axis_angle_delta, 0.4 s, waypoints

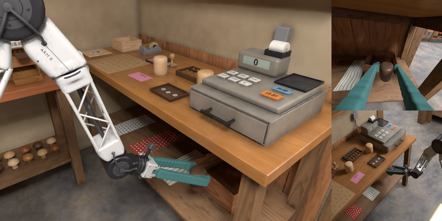R 952 -122 543, 84 -11 -53, -13 -99 0, 73. Camera 352 -668 1282, 54 70 -47, 79 -61 0

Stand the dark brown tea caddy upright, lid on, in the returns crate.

position: 16.0 -1.7 -1.0; rotation: -0.15 -0.99 -0.01 0.5; gripper: 6.4
